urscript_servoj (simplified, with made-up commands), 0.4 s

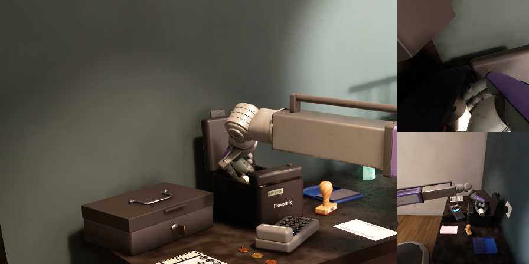R joints 30 93 228 -40 -61 13, 682 -508 84, -34 -41 -84, 71 -70 5, 37, tips 16 20 122, 24 72 123, 6 71 123, -8 29 65, -17 31 57. Torso joints 520. Camera 455 1037 492, 21 -96 -18, -98 -21 -5
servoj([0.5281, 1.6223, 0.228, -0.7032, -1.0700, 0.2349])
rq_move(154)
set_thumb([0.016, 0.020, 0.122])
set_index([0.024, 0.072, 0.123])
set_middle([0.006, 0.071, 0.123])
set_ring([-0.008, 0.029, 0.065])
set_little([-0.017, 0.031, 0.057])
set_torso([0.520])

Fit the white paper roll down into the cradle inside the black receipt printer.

servoj([0.5283, 1.5997, 0.228, -0.7109, -1.0520, 0.2518])
rq_move(195)
set_thumb([0.019, 0.055, 0.109])
set_index([0.022, 0.053, 0.119])
set_middle([0.005, 0.054, 0.116])
set_ring([-0.008, 0.029, 0.063])
set_little([-0.016, 0.031, 0.057])
